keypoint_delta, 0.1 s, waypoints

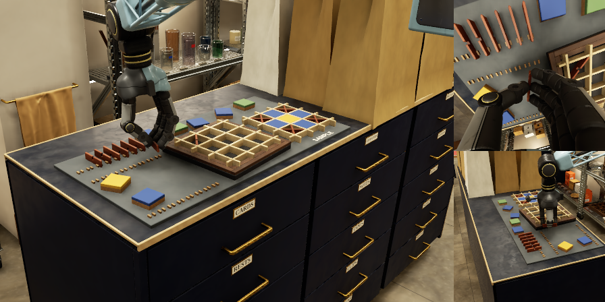R -165 490 1113, 12 99 1, 88 -11 47, 0, tips 0 -12 175, 30 11 178, 0 10 178, -30 10 178. Base. Camera 574, 1 42 91, 100 -2 0

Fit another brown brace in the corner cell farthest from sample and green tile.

R617501519504499486507498477t500520490i500489495m500490495r500489495 B500500500
